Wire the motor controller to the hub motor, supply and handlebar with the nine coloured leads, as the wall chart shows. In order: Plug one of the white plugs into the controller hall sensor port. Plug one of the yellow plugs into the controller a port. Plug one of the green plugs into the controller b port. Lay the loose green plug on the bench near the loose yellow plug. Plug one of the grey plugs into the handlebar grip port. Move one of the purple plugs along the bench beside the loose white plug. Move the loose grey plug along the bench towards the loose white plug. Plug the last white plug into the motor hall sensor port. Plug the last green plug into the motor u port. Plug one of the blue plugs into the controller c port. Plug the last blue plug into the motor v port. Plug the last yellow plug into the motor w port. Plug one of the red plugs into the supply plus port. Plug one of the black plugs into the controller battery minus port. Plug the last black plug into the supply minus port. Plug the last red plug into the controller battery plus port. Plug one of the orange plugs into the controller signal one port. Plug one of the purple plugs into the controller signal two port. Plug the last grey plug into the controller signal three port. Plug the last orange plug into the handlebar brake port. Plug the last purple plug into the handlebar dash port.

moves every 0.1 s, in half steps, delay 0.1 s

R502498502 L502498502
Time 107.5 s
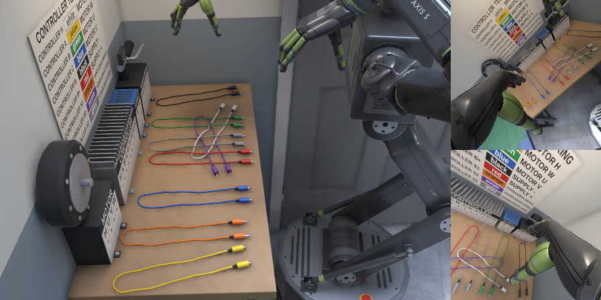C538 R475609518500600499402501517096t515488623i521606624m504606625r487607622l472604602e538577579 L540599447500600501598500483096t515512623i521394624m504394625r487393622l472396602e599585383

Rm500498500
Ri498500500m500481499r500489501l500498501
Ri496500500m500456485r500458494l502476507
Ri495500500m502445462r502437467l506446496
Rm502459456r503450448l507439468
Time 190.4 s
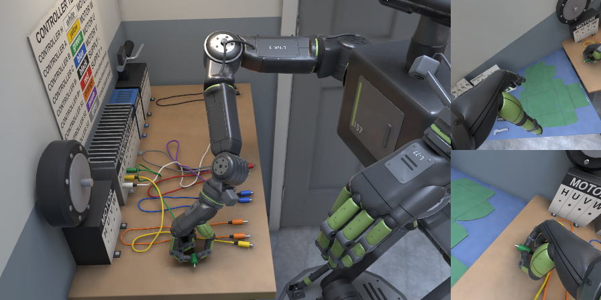C538 R474692389508591459402500481002t518534607i518556608m506545563r490543555l477542550e493611481 L538599334499600501597500526096t515512623i521394624m504394625r487393622l472396602e630577316

Rt501512494i503487491m500500499r500501500
Rt501511494
Rt500508496i502490494
Rt500503499i501496498m500500501r500499500
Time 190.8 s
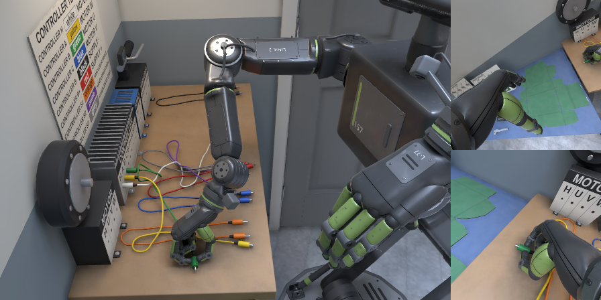C538 R474692389507591459402499481002t518534607i518556608m506545562r490544555l477542550e493611481 L539599334499600501597500526096t515512623i521394624m504394625r487393622l472396602e630577316

R499500504500500500500t500499500i500501500m500500501
Rt500496501i500503500
R499498504t500494501i499505500
R500484503t499490500i498513499m500499505r500499502l501498502
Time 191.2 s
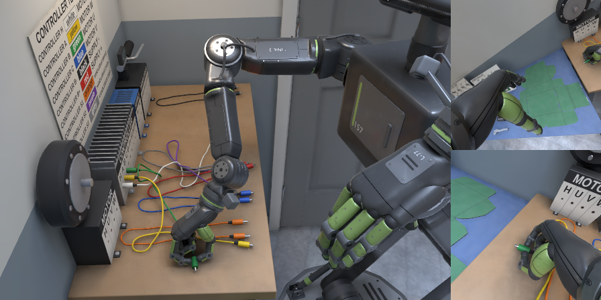C538 R474692390507591459402500481006t518531607i518558608m506545563r490543555l477542550e493611481 L538599334499600501597500526096t515512623i521394624m504394625r487393622l472396602e630577316

R502468501t499493500i499510499m500498507r500498506l501498505
R502454501t499498499m500498507r500499505l501499504e504462498
R502450504i500501500m500500506r500499507l501499506
R503466502t500502499m500500505
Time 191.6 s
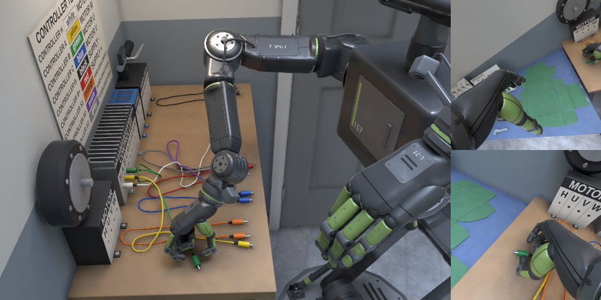C538 R474685389507591459402499481017t517524607i517569607m506543570r490541561l478540555e494604482 L538599334499600501597500526096t515512623i521394624m504394625r487393622l472396602e630577316

Rr500499504l501500504
Rr500500502l500500502
R500498503
hold
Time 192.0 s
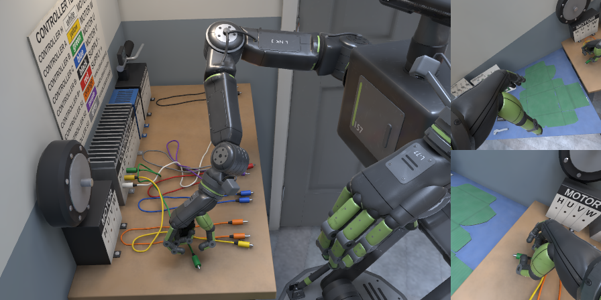C538 R474682389507591459402500481016t517525606i517569607m506543574r490540565l479539559e494603482 L538599334499600501597500526096t515512623i521394624m504394625r487393622l472396602e630577316

hold
R500496503
hold
hold
hold
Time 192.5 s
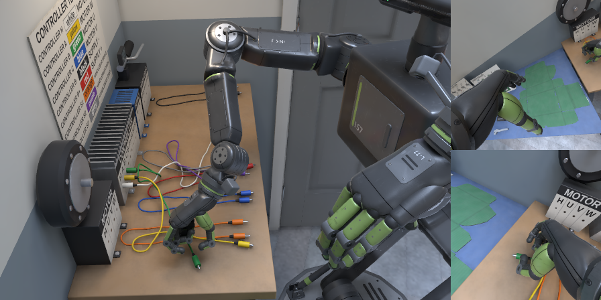C538 R474682390507591459402500481016t517525606i517569607m506543574r490540566l478539560e494603482 L538599334499600501597500526096t515512623i521394624m504394625r487393622l472396602e630577316

R501478516t500504500i500495500
R501460530500504500500
R500454542502524501500t500504500i500495500
R504460547500546500500i500497500
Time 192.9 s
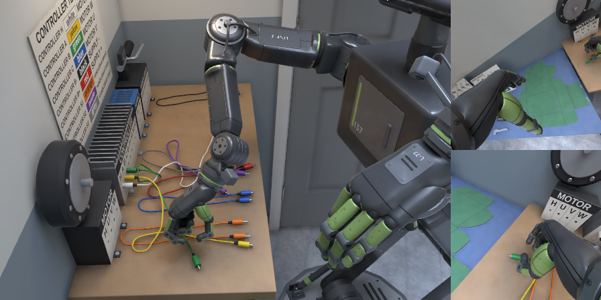C538 R474676395504591459401499489010t517529606i518564608m506543574r490540566l478539560e495599487 L538599334499600501597500526096t515512623i521394624m504394625r487393622l472396602e630577316

R506468551500560500500t500502500
R506476551500566500500t500498500e504484481
R507484549502568501500t501501499i501496499m500500499r500500499l501500499e503488468
R508490545502568501500t500501500i500499500m500501500r500500501l501500500e503494458
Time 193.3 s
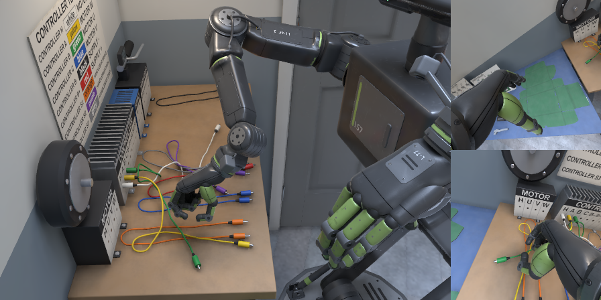C538 R474670405485591461406500535008t517530606i518562608m506543574r490540566l479539559e495595484 L538599334499600501597500526096t515512623i521394624m504394625r487393622l472396602e630577316

R507492542500568500500t500503499i500497499r500500499
R507494542499568502500t500501501i500502501m500500501r500500501
R508498540502568501500
R508500537502570501500
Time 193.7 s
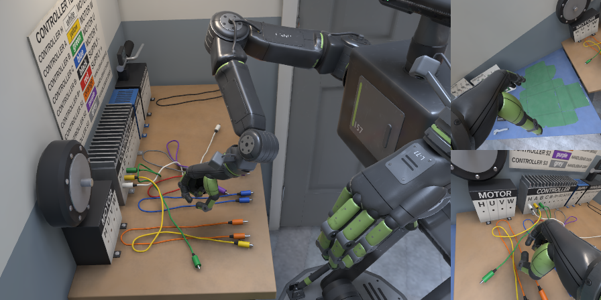C538 R475670414468591473435499576006t518532606i518562608m506543574r490540566l479539559e496597476 L538599334499600501597500526096t515512623i521394624m504394625r487393622l472396602e630577316

R507498535500568500500
R507500535500568500500e505504465
R506500533500568500500e509492463
R506496533500568500500e511486464
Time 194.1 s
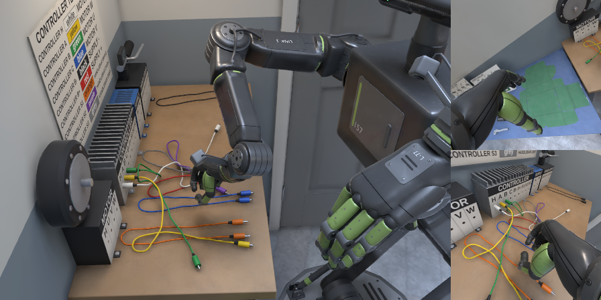C538 R476670422459591492480499598006t518532607i518563608m506543574r490540566l479539560e497598469 L538599334499600501597500526096t515512623i521394624m504394625r487393622l472396602e630577317

R507496532500568500500e507494476
R505498531500568500500e505500479
R504500532500568500500e503504485
R504498532500566500500e499510494
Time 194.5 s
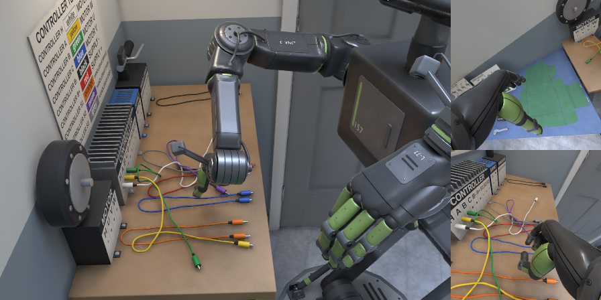C538 R477670429460591514531499595006t518532607i518563608m506543574r490540566l479539560e498597465 L538599334499600501597500526096t515512623i521394624m504394625r487393622l472396602e630577317

R504498532500566500500e495516504
R503498534499566502500
R501498533499566502500
R502498531500568500500
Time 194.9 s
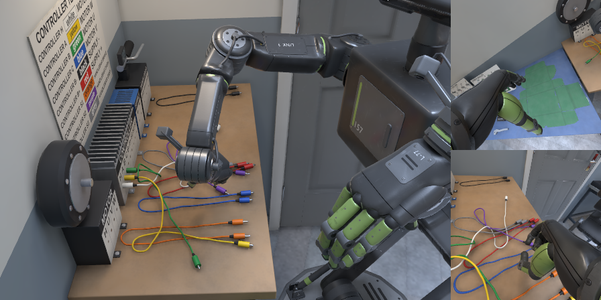C538 R478669437471591531573500568006t518532607i518563608m506543574r490540566l479539560e496600467 L538599334499600501597500526096t515512623i521394624m504394625r487393622l472396602e630577316

R504498532500568500500
R503498534500566500500
R502500536499566502500
R502500536499566502500
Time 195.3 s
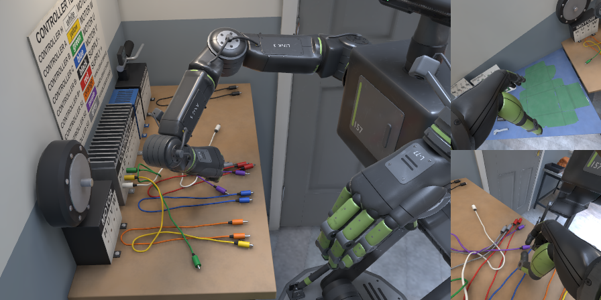C538 R479670444490590542597500524006t518532607i518563608m506543574r490540566l479539560e494604475 L538599334499600501597500526096t515512623i521394624m504394625r487393622l472396602e630577316

R502498536500566500500
R501498537498566499500
R502498538499568502500
R503500541499568502500
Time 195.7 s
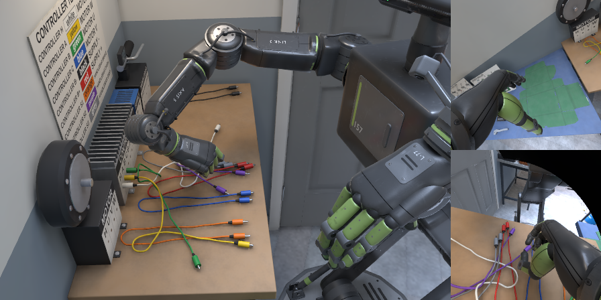C538 R479670451511590541596500474006t518532607i518563608m506543574r490540566l479539560e493605490 L538599334499600501597500526096t515512623i521394624m504394625r487393622l472396602e630577316

R503500544500568500500
R502502546500566500500
R502506546499566502500
R502512548497566500500
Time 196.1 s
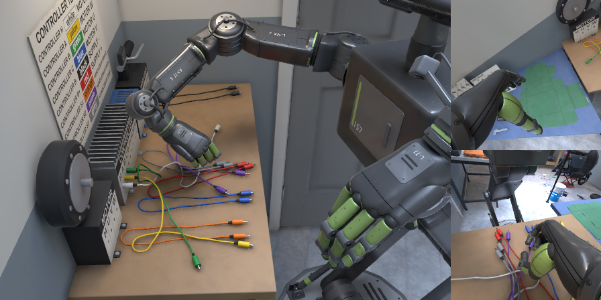C538 R480671460529591531571501430006t518532607i518563608m506543574r490540566l479539560e497606509 L538599334499600501597500526096t515512623i521394624m504394625r487393622l472396602e630577316

R504520547498564499500
R503528544500556500500
R502536531500540500500
R502538518499522502500
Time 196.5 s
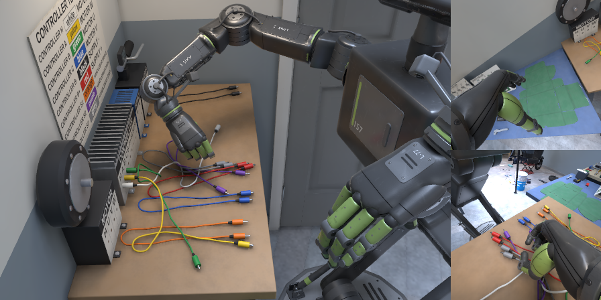C538 R481677469539590516538500407006t518532607i518563608m506543574r490540566l479539560e504609525 L538599334499600501597500526096t515512623i521394624m504394625r487393622l472396602e630577316

R503524507499510502500
R503506502500502500500
hold
hold
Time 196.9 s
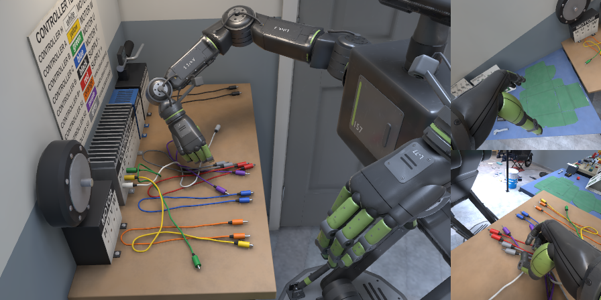C538 R481680470540591515534500406006t518532607i518563608m506543574r490540566l479539560e505610527 L538599334499600501597500526096t515512623i521394624m504394625r487393622l472396602e630577316

hold
hold
R501498498
hold
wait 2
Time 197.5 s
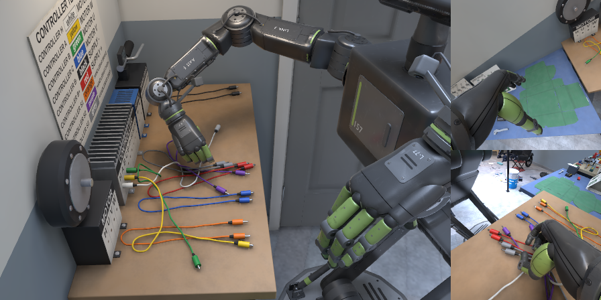C538 R481680469540591515534500406006t518532607i518563608m506543574r490540566l479539560e505610527 L538599334499600501597500526096t515512623i521394624m504394625r487393622l472396602e630577316

R514510508500496500500t500499500i499501500
R525522513500492500500
R530526516500490500500
R528526515500490500500
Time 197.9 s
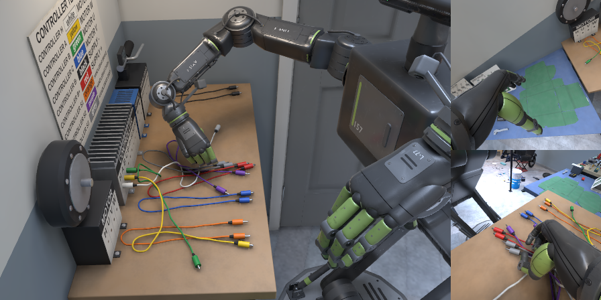C538 R485684471539591517539501408007t518531607i518564608m506543574r490540566l479539560e506611528 L538599334499600501597500526096t515512623i521394624m504394625r487393622l472396602e630577316

R519524511
R508518506
R500514503
R499512502
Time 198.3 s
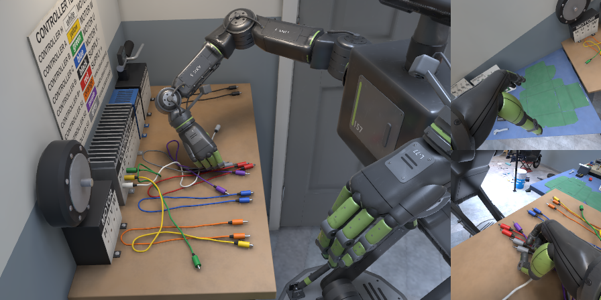C538 R487688473539591518541500409007t518531607i518564608m506543574r490540566l479539560e506613529 L538599334499600501597500526096t515512623i521394624m504394625r487393622l472396602e630577316

R498508506
R496504512
R496504517
R496506517
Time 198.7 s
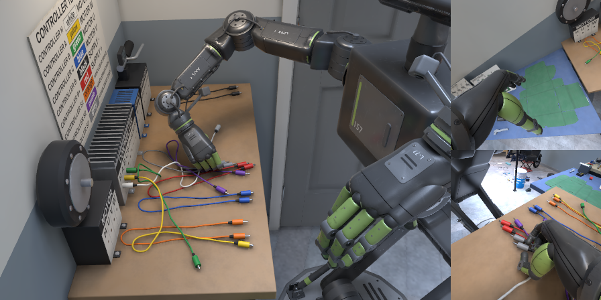C538 R486690475539591518541500409008t518531607i518564608m506543574r490540566l479539560e506614529 L538599334499600501597500526096t515512623i521394624m504394625r487393622l472396602e630577316

R495506514
R495504514
hold
Ri500500499
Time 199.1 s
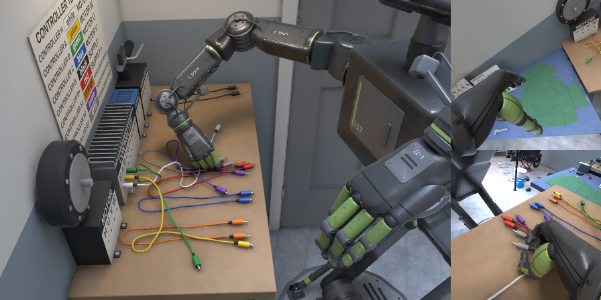C538 R485691477539591518541500409008t518531607i518564608m506543574r490540566l479539560e506615529 L538599334499600501597500526096t515512623i521394624m504394625r487393622l472396602e630577316

hold
hold
hold
R503500500t500505499i501496500
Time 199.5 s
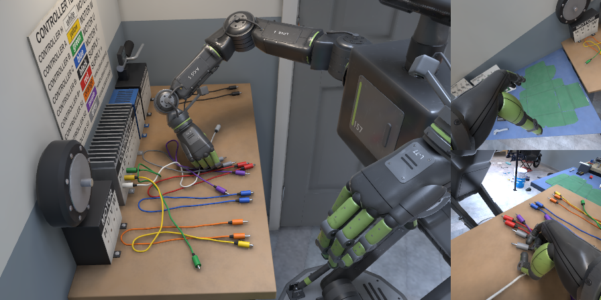C538 R485691477539591518541500409008t518531607i518564607m506543574r490540566l479539560e506615529 L538599334499600501597500526096t515512623i521394624m504394625r487393622l472396602e630577316

R501502498t500505500
R503502500i500496501
R503502500i500496500
Rt500498500i499500500
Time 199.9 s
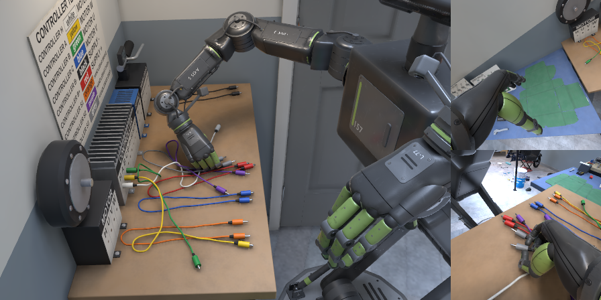C538 R485692477539591518541500409001t518535607i518560608m506543574r490540566l479539560e506615529 L538599334499600501597500526096t515512623i521394624m504394625r487393622l472396602e630577316

Rt500502498i501496498m500500499r500500499l500500499
Rt501508495i502491495m500500497r500500497l500500498
Rt501512494i502488494l500500497
Ri502488494m500500497r500500497
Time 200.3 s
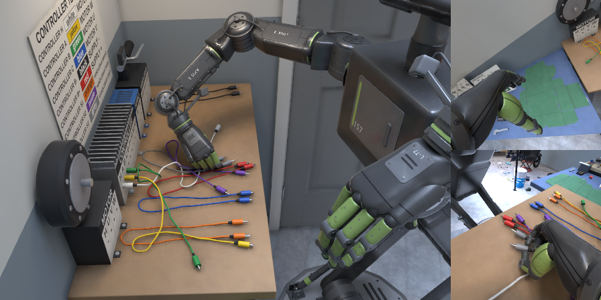C538 R485692477539591518541500409001t518535606i518559607m507543572r490540564l479539558e506615529 L538599334499600501597500526096t515512623i521394624m504394625r487393622l472396602e630577316

Rm500500497r500500497l501501497
Rm500500497r500500497
Rt501512493m500500497r500500497l501501498
R500496503t501515492i503486492m500500497r500500497l500500498
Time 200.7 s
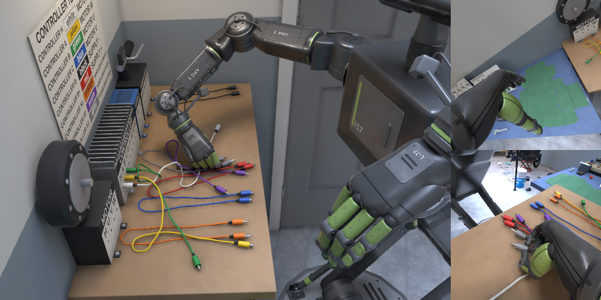C538 R485692477539591518541500409001t518535606i518558608m507543568r490540560l479540555e506615529 L538599334499600501597500526096t515512623i521394624m504394625r487393622l472396602e630577316

R500476503500498500500t502520488i504481488m500500497l500500498
R499452504502494501500t502519488i504482488m500500497r500501497l500500498
R495432514505474503500t501514491i503485491m500500497l500501498
R490424525508454506500t500511494i502489494e489458477
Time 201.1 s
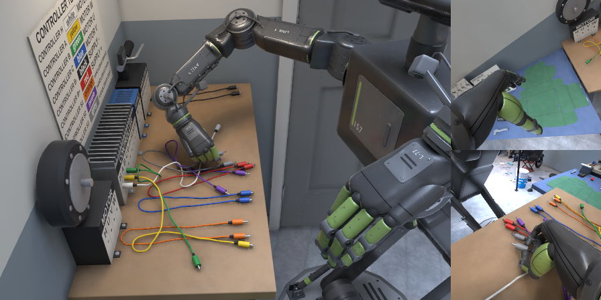C538 R485683479536591522549502413000t518535606i519558608m507543564r490541557l479540552e506611529 L538599334499600501597500526096t515512623i521394624m504394625r487393622l472396602e630577316

R481434538510442507500t501513492i503487492m500501498r499501499e484456467
R475450549511436508500t501515491i503485491l500501499
R473468555511434508500t502517489i504483489m500501499r499502499
R474484558510432510500t502519488i504482488m500501500
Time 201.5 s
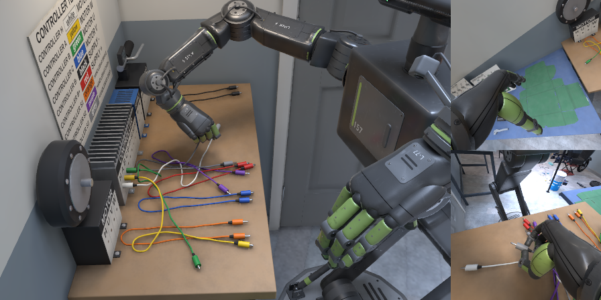C538 R479672489516590541581512443001t518535606i518558608m507545562r490542556l478542551e504604524 L538599334499600501597500526096t515512623i521394624m504394625r487393622l472396602e630577316

R476492559509432511500t502521486i505480486
R475496556507432515500
R477498553505434513500
R477498553502434514500
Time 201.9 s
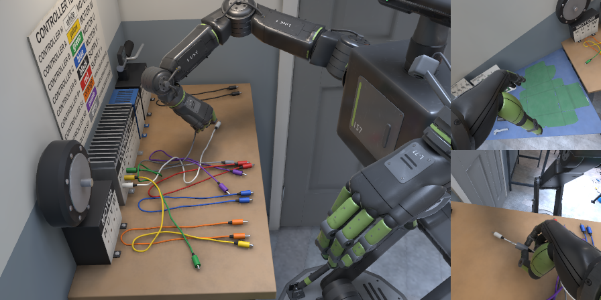C538 R472672501484588546597522491001t518535607i518558608m507545563r490543556l478542551e505601525 L538599334499600501597500526096t515512623i521394624m504394625r487393622l472396602e630577316

R477500553501434513500t501519488i504481487e528484537
R477500553498434513500t501515491i503485490m500500499r500501499
R477498553498434513500t500510494i502489493l500501499
R479498554495436514500i502489494
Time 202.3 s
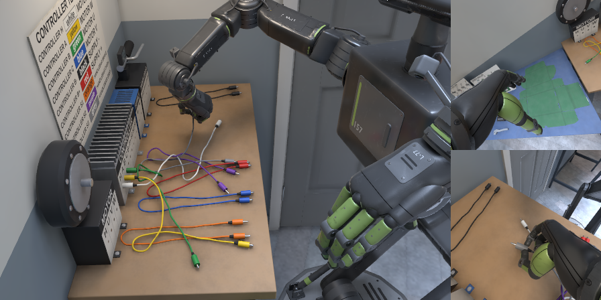C538 R465672512456585530587532537001t518535607i519558608m507545562r490543555l478542550e513599535 L538599334499600501597500526096t515512623i521394624m504394625r487393622l472396602e630577316

R476498554494434513500i502490494e562528571
R473498555492434511500l500499501e575544578
R472500556490434510500t500512493i501488492m500500501r500500501e579546568
R470500560490434510500t501514492i502486491
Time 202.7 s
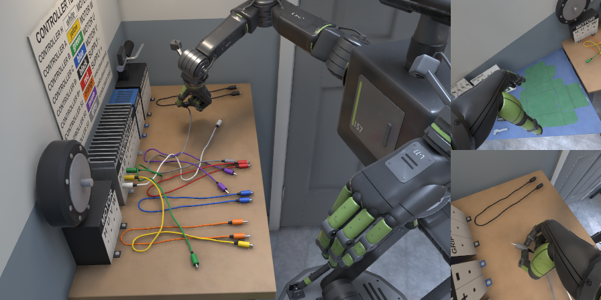C538 R459672523442581499557542571001t518535607i518558608m507545562r490544555l478542550e528607551 L538598334499600501597501526096t515512623i521394624m504394625r487393622l472396602e630577316

R464502561489434509500t502516491i504484490
R456506562487434508500t502518489i504482488l501500500
R445518557488436504500t502520487i505481486
R439526548489444502500t502521486i505480486
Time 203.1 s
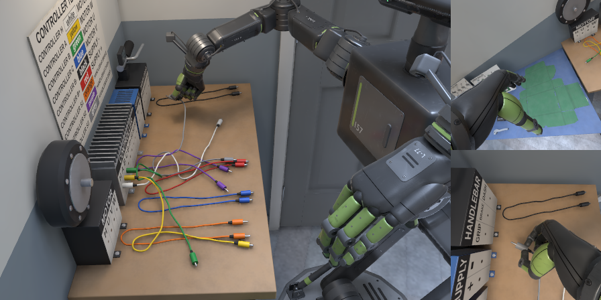C538 R450674534448577464516551585001t518535607i518558608m507545563r490543556l478542551e541614558 L539598334499600501597501526096t515512623i521394624m504394625r487393622l472396602e630578317

R442526533492462504500
R453524518495478504500
R472514505499490502500
hold
